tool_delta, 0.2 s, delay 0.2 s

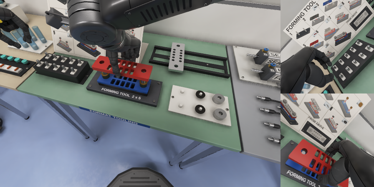R -57 288 315, 0 100 -1, 29 1 96, 54, tips 15 10 125, 24 79 125, 7 79 125, -10 42 56, -22 42 51. L -398 253 393, 4 100 6, -52 7 -85, 18, tips 15 -31 124, 24 -64 126, 6 -63 125, -10 -40 66, -21 -39 60. Camera 396, 0 82 58, 100 0 0

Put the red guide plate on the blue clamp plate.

R500500536500500500485t502530495i499484497m499485496r500500500l500500500 L500500500500500500501t500500500i500500500m500500500r500500500l500500500
